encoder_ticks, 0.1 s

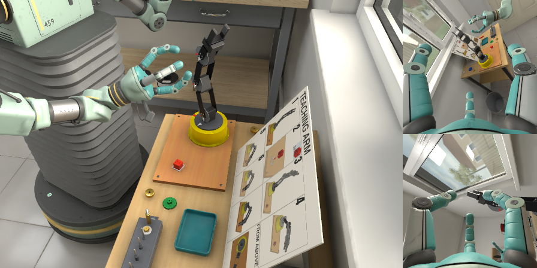R joints 85 38 -121 117 -44 -80 41, 556 -47 316, 70 58 42, -41 80 -44, 58, tips 0 -37 147, 32 18 147, -32 18 147. L joints 6 38 63 135 -101 116 -153, 307 331 356, 63 -75 -18, -77 -60 -20, 142, tips 0 82 147, 71 -41 147, -71 -41 147. Torso joints 296. Base. Camera 941 -608 731, -36 63 -69, 87 50 0
3011,2484,676,3379,1545,1133,2518,58,0,-37,147,32,18,147,-32,18,147,2122,2481,2763,3582,896,3373,308,142,0,82,147,71,-41,147,-71,-41,147,296,0,0,2048

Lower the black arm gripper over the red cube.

3042,2445,640,3312,1477,1091,2419,58,0,-37,147,32,18,147,-32,19,147,2120,2479,2763,3581,896,3373,306,142,0,82,147,71,-41,147,-71,-41,147,297,0,0,2048
